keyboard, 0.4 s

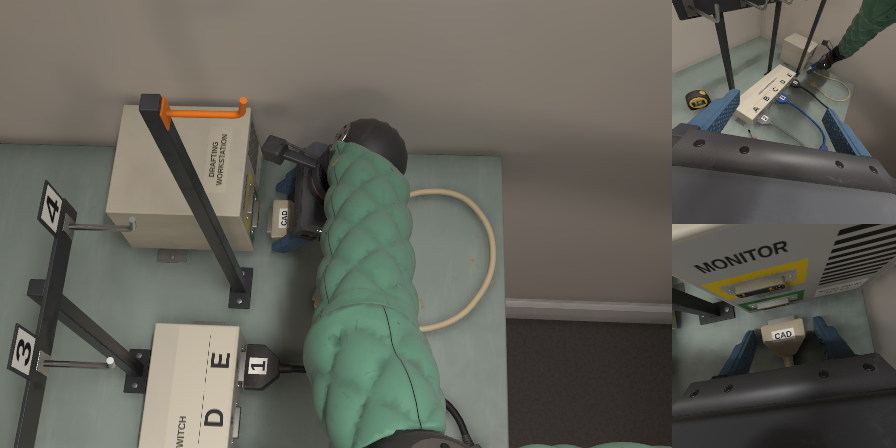R -119 1026 437, -55 84 2, 4 0 100, 74. L -78 739 -172, -34 38 86, 93 -1 37, 110. Camera 1807, -5 92 38, 100 5 0

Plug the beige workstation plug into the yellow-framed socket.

R> f1 x40
